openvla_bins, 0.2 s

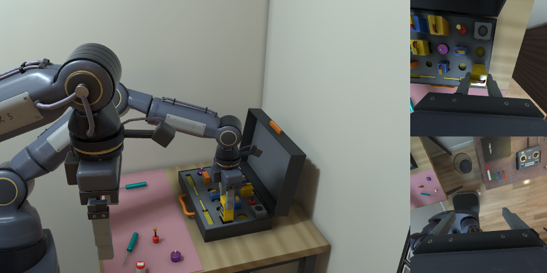R -140 124 640, -1 88 48, 12 47 -87, 110. L 61 184 1257, 0 88 48, 29 46 -84, 35. Base. Camera 1669, 0 -88 -47

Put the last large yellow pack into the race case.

128 128 128 128 128 128 255 127 132 130 128 128 128 63 128 128 128
